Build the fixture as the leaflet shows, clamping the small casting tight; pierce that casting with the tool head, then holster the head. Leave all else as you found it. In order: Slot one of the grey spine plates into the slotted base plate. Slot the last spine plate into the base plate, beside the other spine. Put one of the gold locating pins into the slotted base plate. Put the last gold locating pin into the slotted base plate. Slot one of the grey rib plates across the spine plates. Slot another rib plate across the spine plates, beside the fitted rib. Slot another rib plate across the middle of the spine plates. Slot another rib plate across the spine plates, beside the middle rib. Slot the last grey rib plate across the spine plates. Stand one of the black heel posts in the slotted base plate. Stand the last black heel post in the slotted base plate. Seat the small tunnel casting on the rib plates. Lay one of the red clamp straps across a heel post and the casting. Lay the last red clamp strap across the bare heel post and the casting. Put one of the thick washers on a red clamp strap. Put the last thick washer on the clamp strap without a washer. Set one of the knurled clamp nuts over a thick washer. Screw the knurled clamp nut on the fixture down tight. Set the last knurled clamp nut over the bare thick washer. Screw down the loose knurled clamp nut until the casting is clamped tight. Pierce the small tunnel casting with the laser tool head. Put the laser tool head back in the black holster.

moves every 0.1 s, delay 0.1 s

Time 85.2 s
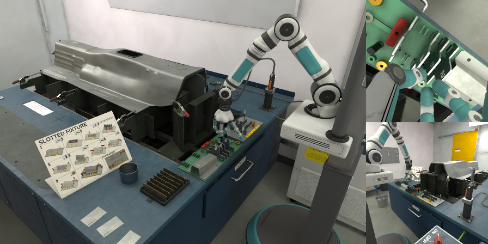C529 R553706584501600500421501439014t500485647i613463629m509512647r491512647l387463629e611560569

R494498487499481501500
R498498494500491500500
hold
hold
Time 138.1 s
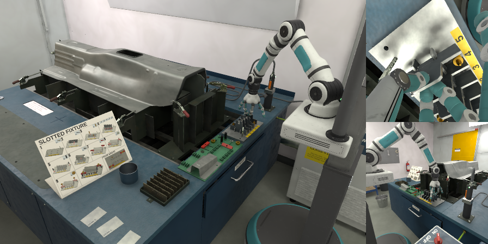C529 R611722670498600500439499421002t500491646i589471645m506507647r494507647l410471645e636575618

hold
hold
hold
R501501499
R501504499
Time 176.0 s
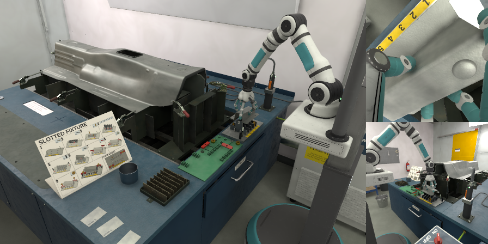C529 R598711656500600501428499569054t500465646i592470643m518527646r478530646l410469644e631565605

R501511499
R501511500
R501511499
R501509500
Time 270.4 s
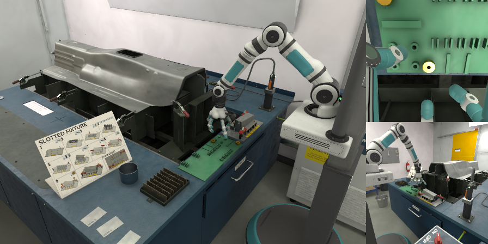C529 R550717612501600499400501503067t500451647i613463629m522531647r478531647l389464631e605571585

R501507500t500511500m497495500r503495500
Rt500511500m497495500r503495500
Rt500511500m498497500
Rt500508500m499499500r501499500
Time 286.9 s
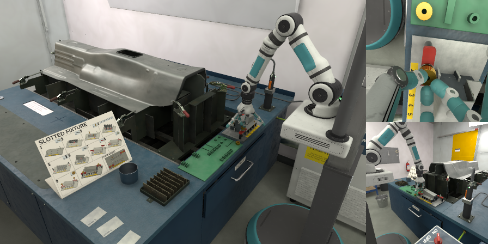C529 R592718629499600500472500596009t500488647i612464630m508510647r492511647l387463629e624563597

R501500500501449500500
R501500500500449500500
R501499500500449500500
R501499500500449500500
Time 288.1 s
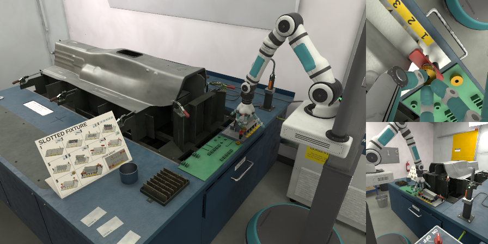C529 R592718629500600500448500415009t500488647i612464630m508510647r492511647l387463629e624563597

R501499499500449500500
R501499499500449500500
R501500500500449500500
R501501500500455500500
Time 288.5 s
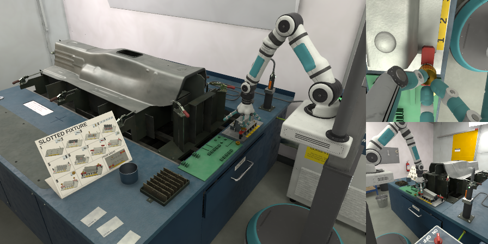C529 R592718628499600500522500402009t500488647i612464630m508510647r492511647l387463629e624563597

R501504500500474500500
R501506500500498500500
R501504500500525500500
R502504500500544500500t500499500m499500500
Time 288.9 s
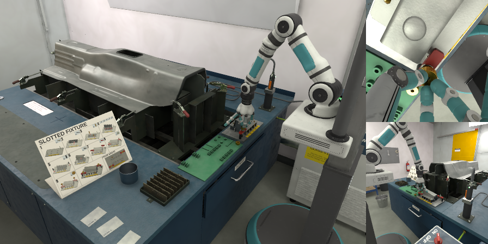C529 R592719629500600500549500413009t500488647i612464630m508510647r493511647l387463629e623564597

R502504500500551500500
R502504500500552501500
R501503500500553501500m499501500
R501503500500553500500
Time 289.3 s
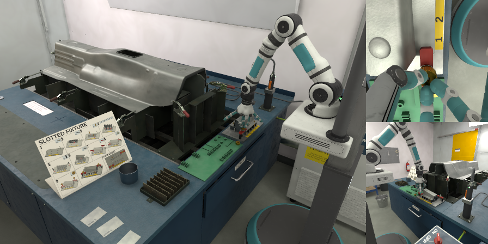C529 R592719629499600500473500404009t500488646i612464630m508509646r493510646l387463629e623564597

R501503500499552500500m499502501
R502503500499552500500
R502503500500553500500t500499501r500500501
R502503499500553500500
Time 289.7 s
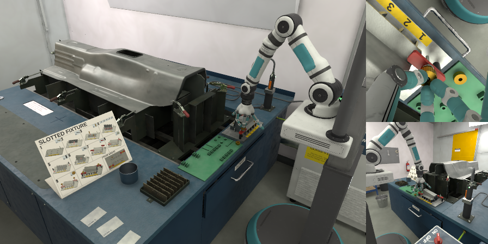C529 R592719629499600500419499441008t500488646i612464630m508509646r493510646l387463629e623564597

R502503499499552500500
R502503499499552500500
R502503499499553500500m500501500r499500500
R502503499500553500500
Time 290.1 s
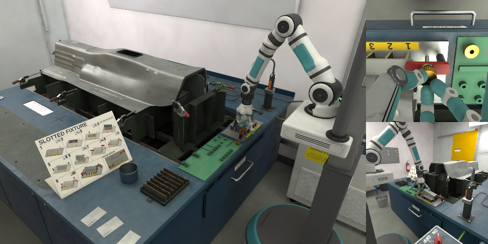C529 R592719629499600500401499514008t500488646i612464630m508509647r493510647l387463629e623564597

R501503499500553500500
R501503499499552501500
R501503499499552501500t500498501
R501503499500553500500
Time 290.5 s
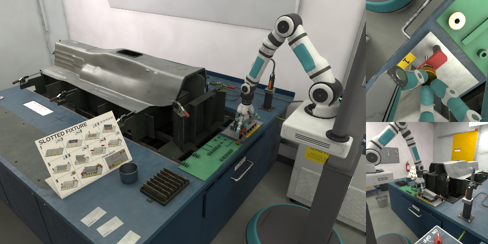C529 R592719629499600500447499585008t500488646i612464630m508510646r493510646l387463629e623564597

R501503499500553500500
R501503499500552501500r499500501
R501503499499552501500
R501503499499553501500
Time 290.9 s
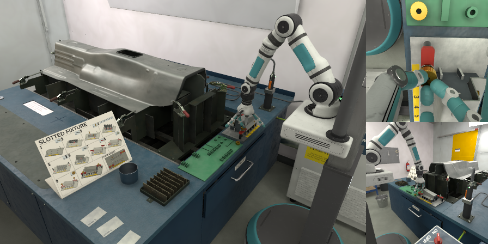C529 R593719629500600501520499598008t500488646i612464630m508510646r493510646l387463629e623564597

R500503499500553500500t500498502
R500503499500552500500
R500503500500552501500
R501503500500553501500t500497501
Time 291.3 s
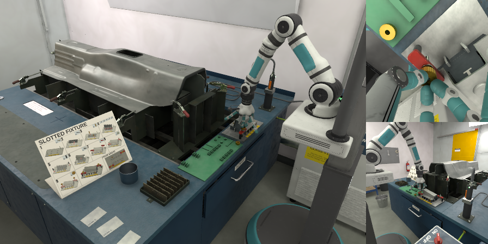C529 R593719629500600500577500564008t500488647i612464630m508510646r493510647l387463629e623564597

R501503500500553501500
R501503500500553501500
R500503500500551500500t500497501
R500503500500535500500
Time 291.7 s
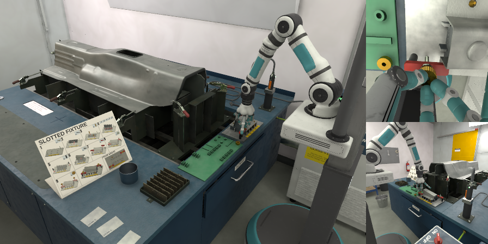C529 R593719628500600501598501482008t500488647i612464630m508510646r493510646l387463629e623564597

R500503500500515501500
hold
R500503501500501500500m499501500
Rr498501501
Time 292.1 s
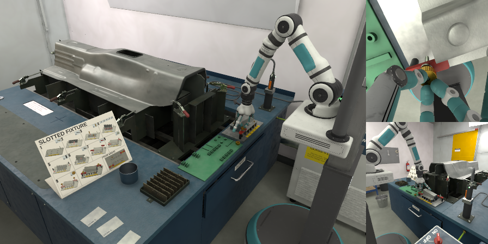C529 R593719628499600500592501462009t500487646i612464630m508510646r493510646l387463629e623564597

hold
hold
R501500500t500497502r498501501
R501497500500499501500m499500501
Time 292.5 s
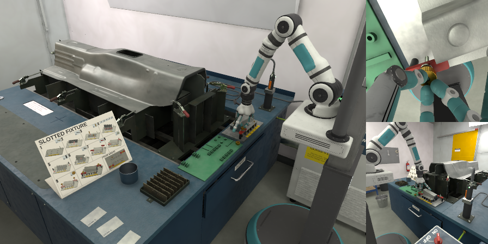C529 R593719629500600500592500462009t500487647i612464630m508510646r493510647l387463629e623564597

R501496500500483500500
R501497500501463500500t500501500r501500500
R501499500501452500500t500502499
R501499500500450500500m500500499
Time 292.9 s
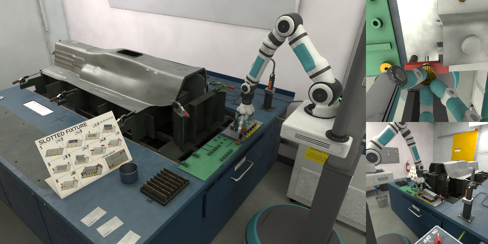C529 R592718629500600501600500497011t500486648i612464630m507510647r492511647l387463629e624563597

R501499500500449500500t500501499
R501500500500449500500
R501500499500449500500
R501499500500449500500
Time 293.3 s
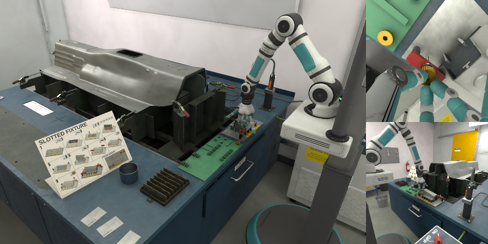C529 R592718629500600500567500574010t500487647i612464630m507510646r492510647l387463629e623563597

R501499500501448500500
R501499500501448500500
R501500500500449500500
R501500500500449500500
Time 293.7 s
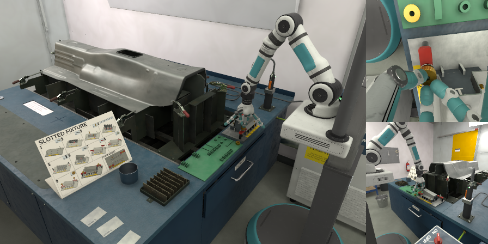C529 R592718629499600501506499600010t500487647i612464630m507510646r492510647l387463629e624563597

R501499500500449500500
R501499500500449500500
R501499500501449500500
R501500500501449500500
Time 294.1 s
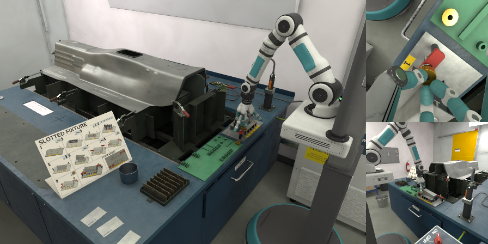C529 R592718629499600500435499576010t500487647i612464630m507510646r492510647l387463629e624563597

R501499499500449499500
R501499500500449499500
R501499500501449500500
R501500500501449500500
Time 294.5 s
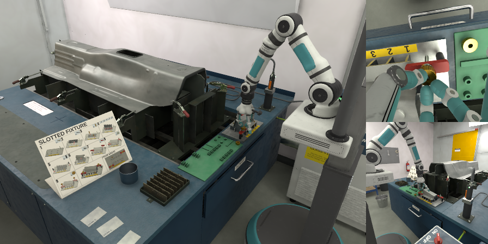C529 R592718629500600500400500510010t500487647i612464630m507510646r492510647l387463629e623563597

R501500499500448500500
R501499500500449500500
R501499500500449500500
R501499500501449500500
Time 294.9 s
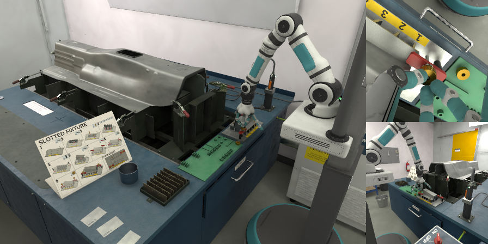C529 R592718629499600500422500438010t500487647i612464630m507510646r492510647l387463629e624563597

R501500500501449500500
R501499500500449500500
R501499500500449500500
R501499500501449500500
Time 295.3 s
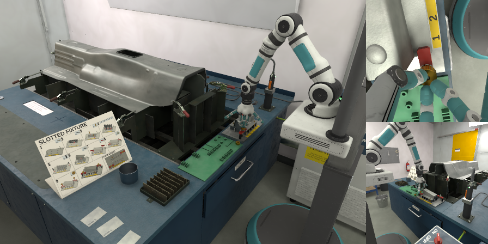C529 R592718629499600500487500401010t500487647i612464630m507510646r492510647l387463629e624563597

R501500499501448500500
R501501499500458500500
R501505500500479500500
R501506500500504500500
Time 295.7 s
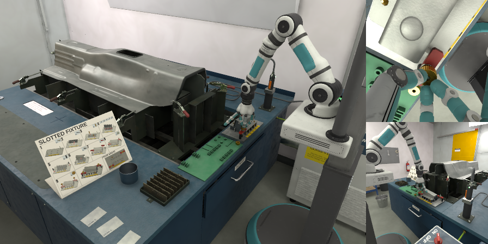C529 R592719628499600500551500414009t500487647i612464630m507510646r492510647l387463629e623564597

R501504500500529500500
R502504500500546500500
R502504500500552500500
R502504500500553500500
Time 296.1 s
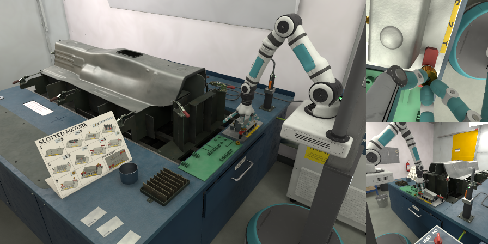C529 R592719629499600501498501400009t500487647i612464630m508510646r493510646l387463629e623564597

R502504500499553500500
R502504500499552500500
R502504499500552500500
R502504499500553500500
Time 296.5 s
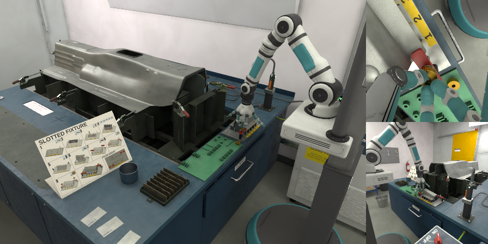C529 R592719629500600501429500430009t500488646i612464630m508510646r493510646l387463629e623564597

R502504499499553500500m499500501
R502504499499553500500
R502504499499552500500
R502504499500552501500r499500500
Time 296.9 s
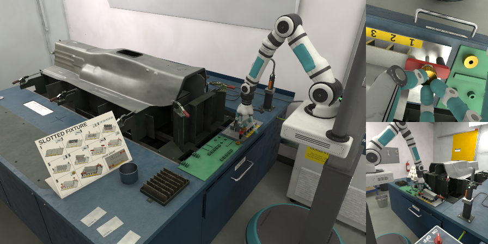C529 R592719629500600500401500490008t500487646i612464630m507509647r493510647l387463629e623564597

R502504499500553500500
R501504499499553500500
R501504499499552500500m500501501
R502504499500552500500m500502501
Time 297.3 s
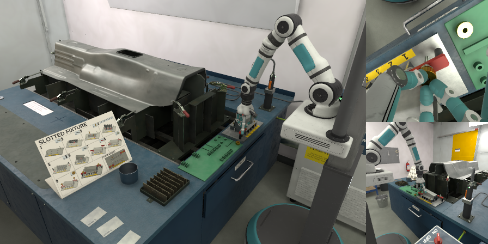C529 R592719629500600500427500569007t500488646i612464630m507509646r492509646l387463629e623564597

R502504499500553500500r500501501
R501504499500553501500
R501504499499553501500t500499501
R501504499499553500500m501503501
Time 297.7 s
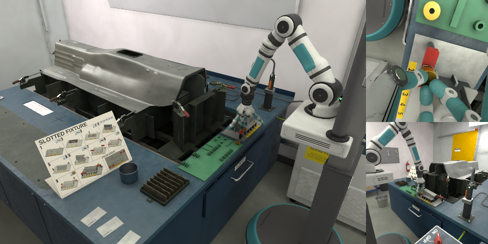C529 R592719629499600501496499600008t500488646i612464630m507509646r492509646l387463629e623564597

R501504499499552500500r501501500
R501504499500552500500
R501504499500553501500
R501503500500553501500t500498501
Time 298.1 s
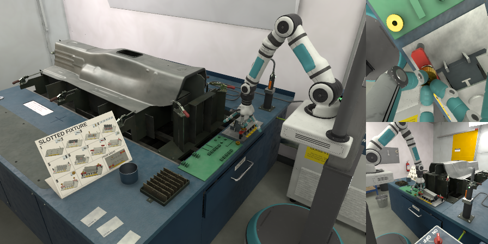C529 R592719629500600501559500581008t500489646i612464630m507510646r493510646l387463629e623564597

R501503500499553501500
R501503500499552500500t500497502r500501501
R501503500500552500500
R501503500500553500500m500503502
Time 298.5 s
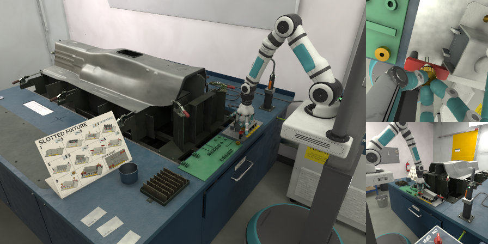C529 R592719629500600500600500508008t500489646i612464630m507510646r493510646l387463629e623564597

R501503500500549501500
R501503500500531501500r500501501
R501504500500512500500t500496501
Rm501504501
